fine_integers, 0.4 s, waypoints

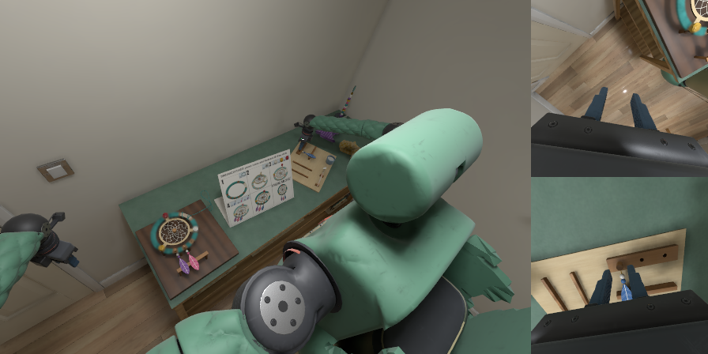R 741 -687 65, 0 0 -100, 42 -91 0, 28. L 584 594 287, 0 0 -100, -75 -66 0, 42. Base. Camera 62 371 1130, 42 -49 -76, -61 -78 16
74065,-68709,6522,-30682,-6726,-18,2842,58449,59381,28673,28607,-12925,32,4165,0,0,0

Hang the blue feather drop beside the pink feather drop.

74015,-68710,3841,-30647,-6940,-34,2842,58488,59427,28626,28601,-12924,24,4165,2,-2,-4
